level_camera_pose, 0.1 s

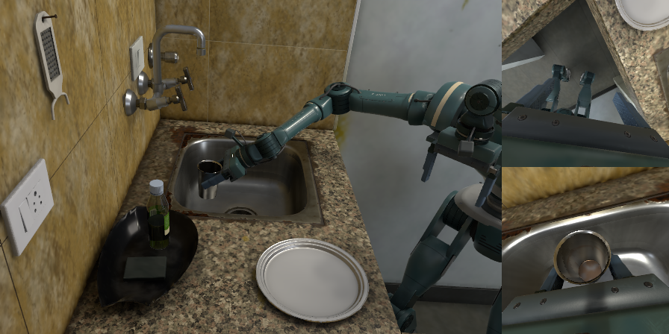R -81 711 1089, -81 58 1, 0 -1 100, 67. L 470 495 774, 0 100 0, -70 0 71, 110. Camera 1554, 4 52 85, 100 -7 0
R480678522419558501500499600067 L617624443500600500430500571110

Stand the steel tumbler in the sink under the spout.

R478686525419558501500499600057 L618624443
